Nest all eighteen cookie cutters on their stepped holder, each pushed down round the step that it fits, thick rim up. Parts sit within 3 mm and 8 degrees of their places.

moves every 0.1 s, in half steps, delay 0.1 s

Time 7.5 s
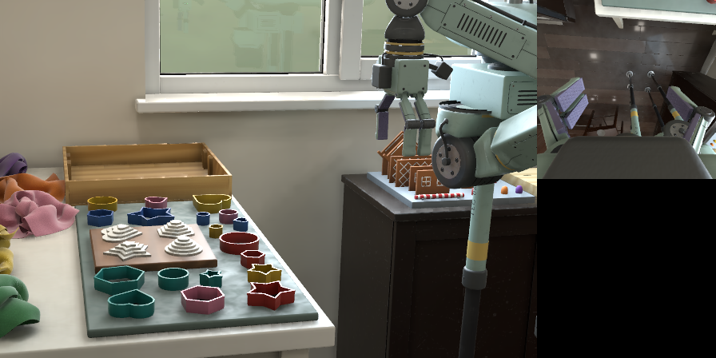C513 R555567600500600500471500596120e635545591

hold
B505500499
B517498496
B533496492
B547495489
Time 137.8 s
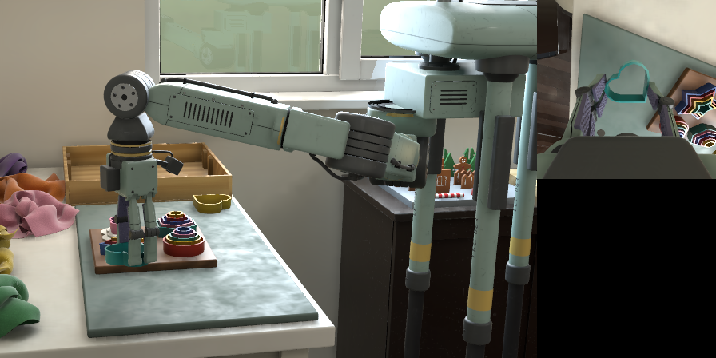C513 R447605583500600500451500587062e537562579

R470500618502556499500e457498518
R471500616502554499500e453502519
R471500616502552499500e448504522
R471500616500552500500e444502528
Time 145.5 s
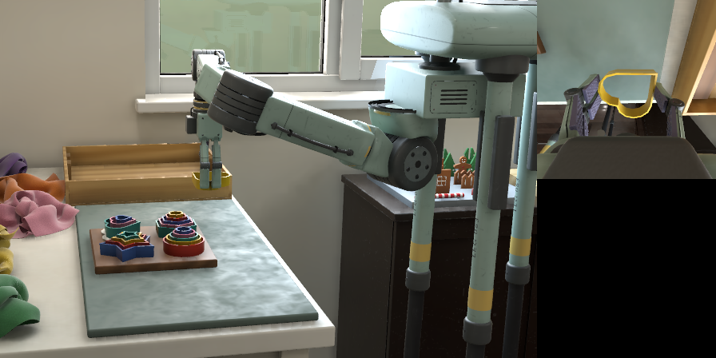C513 R468608713500600500482500598081e489553625

R458494432500574500500e512534457
R456500426498580501500e513536456
R454500426498580501500e513536460
R456502426498580501500e516528464
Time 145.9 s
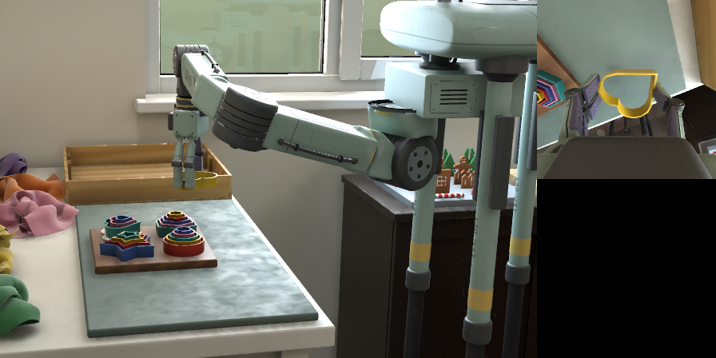C513 R460606700500600501531499595081e491560616

R456502426498580501500e525502465
R455500424498582501500e525496467
R454498426500580500500e521502473
R454500428500580500500e523494474
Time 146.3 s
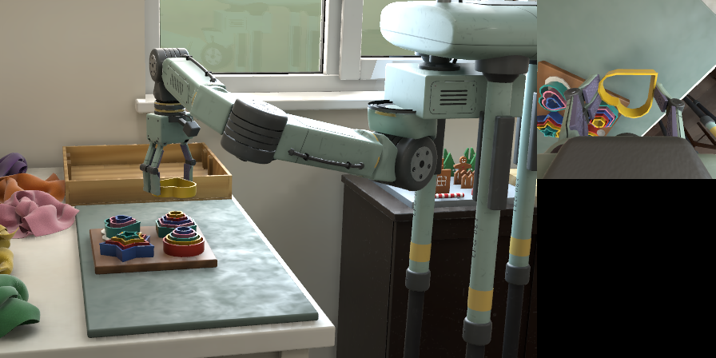C513 R450606685500600500578500563081e496563609

R456502428498580501500e522496476
R456500426499580503500e516508478
R456500426501580502500e511514482
R454502426500580500500e516496484
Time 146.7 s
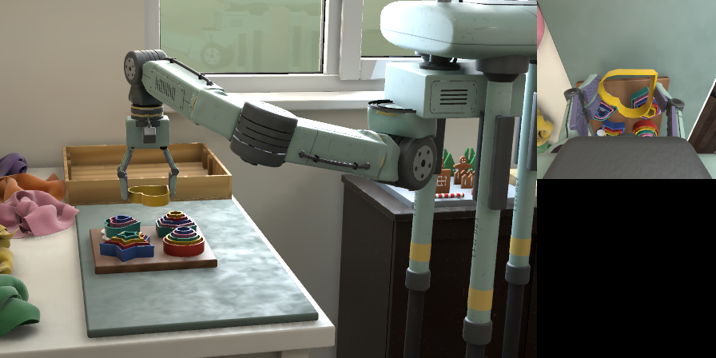C513 R441606670500600500599500511081e499563604

R457504430498576501500e513492489
R465506442499564503500e508502491
R474508458499548503500
R485506478498528501500
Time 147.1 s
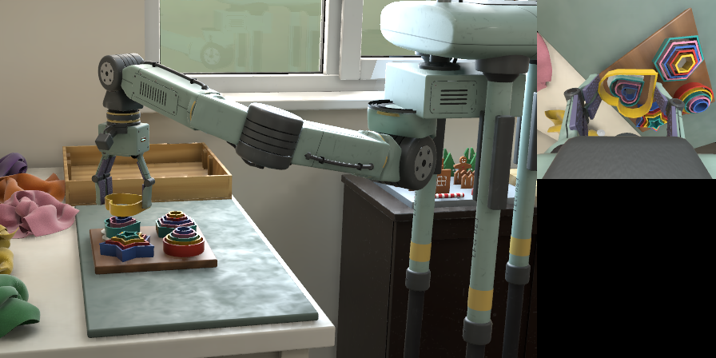C513 R432607656500600500591500459081e502564601

R495504491
R500502500500502500500
R500500500
hold
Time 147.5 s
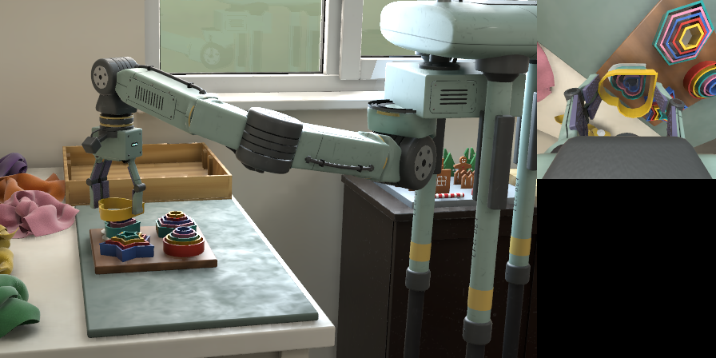C513 R430608653500600500586500448081e501565601

hold
hold
hold
R500508500
R501518502
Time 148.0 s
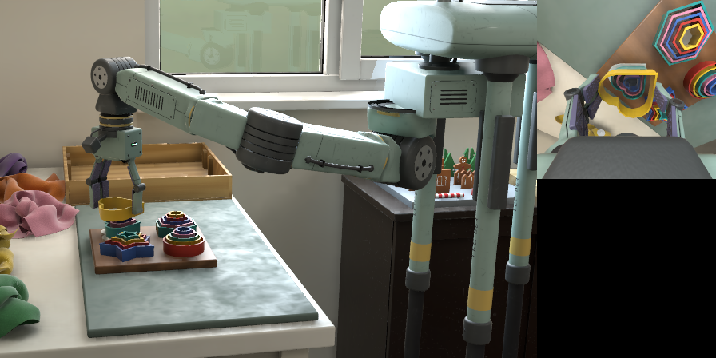C513 R430608653500600500586500448080e501565601

R501528502
R500534500
R499534498
R500530500
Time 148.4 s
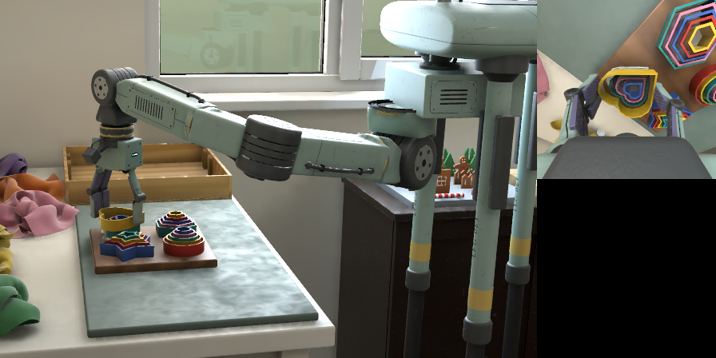C513 R430614653500600500586500448080e501568600

R500522500e505508494
R500516500e503500497
R502512499
R500510500
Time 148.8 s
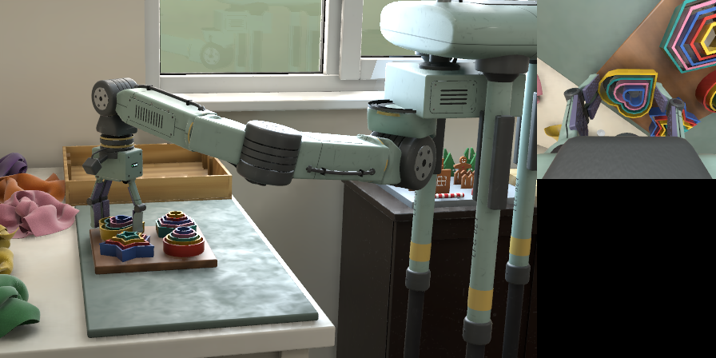C513 R430618653500600500586500448080e502570599

R500506500
hold
hold
R498502501500500500510
R498500501500500500509
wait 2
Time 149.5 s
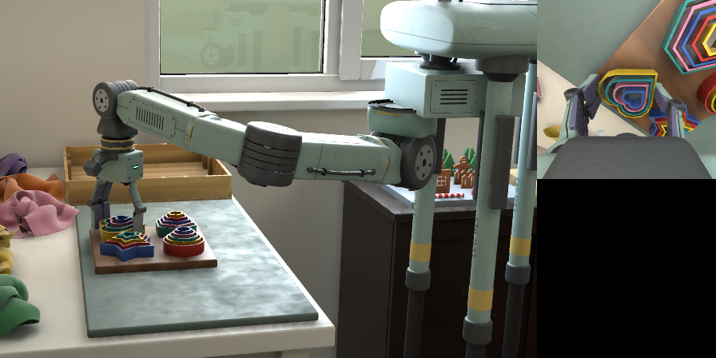C513 R430619653500600500586500448080e502570599

R500500500
hold
hold
hold
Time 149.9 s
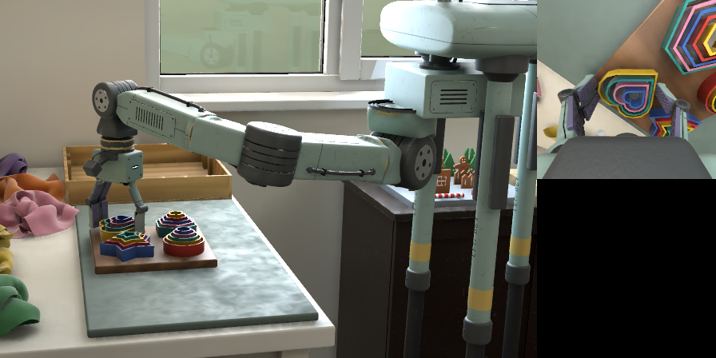C513 R430619653500600500586500448090e502570599

R500482500
R500462500
R504434499
R513416496e508456506
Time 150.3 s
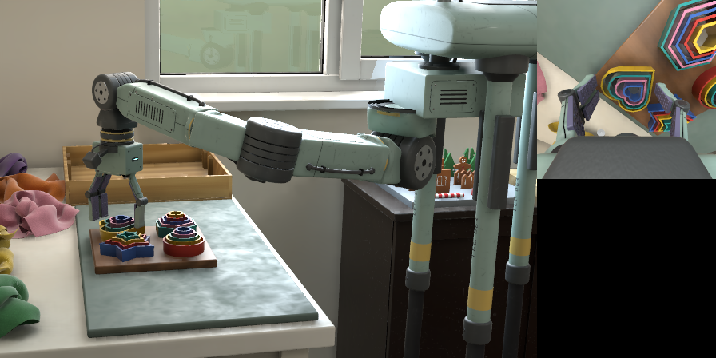C513 R430612653500600500586500448090e502567600

R529404493e520448498
R546406488500500500530e530452489
R558418484e538460480
R564436482e543468476
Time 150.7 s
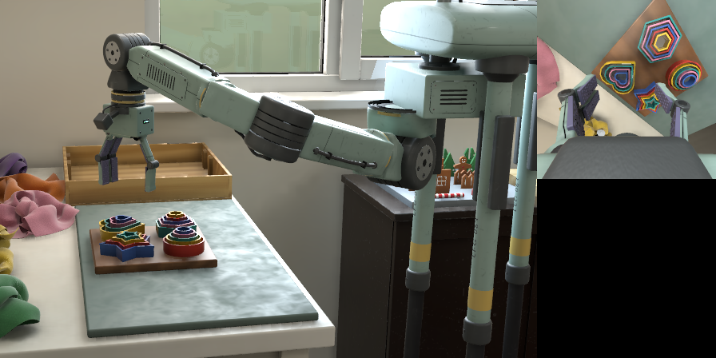C513 R437594651499600500586501448091e505559599

R562464483
R555488483
R538500488
R521502493
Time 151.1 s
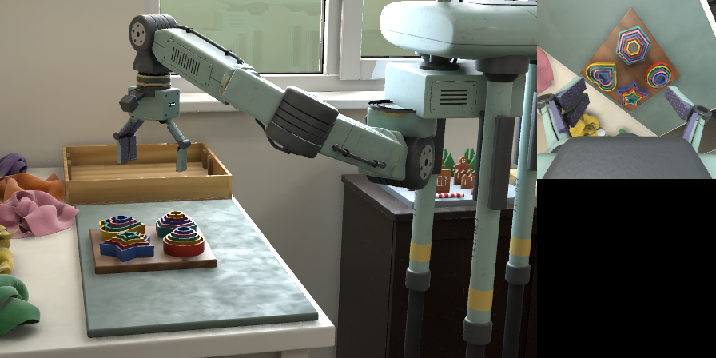C513 R449588647499600500585501448119e514556593

hold
hold
hold
hold
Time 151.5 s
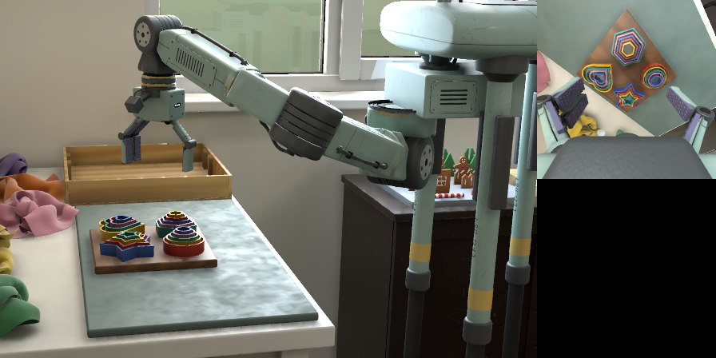C513 R450588647500600500586500448120e516556592

hold
hold
hold
hold
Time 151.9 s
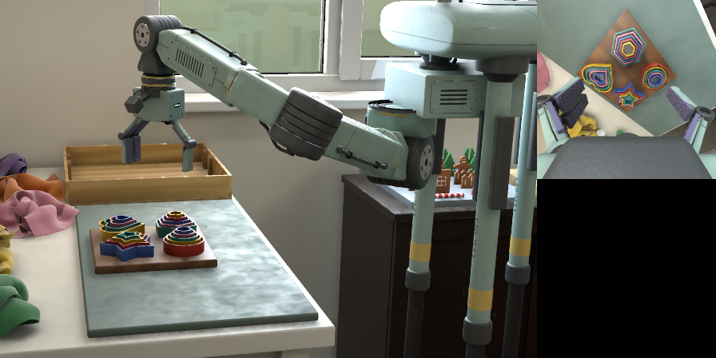C513 R450588647500600500586500448120e516556592

hold
hold
hold
hold
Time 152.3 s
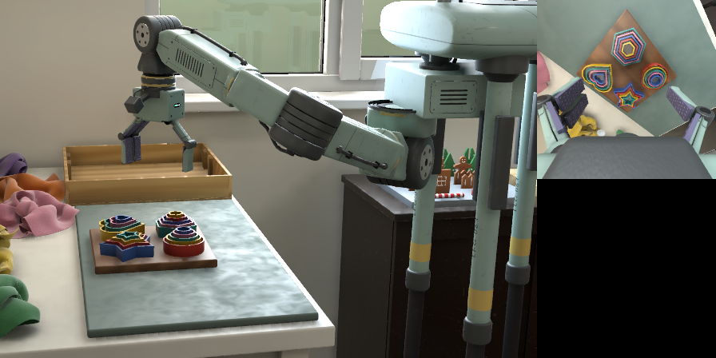C513 R450588647500600500586500448120e516556592

done
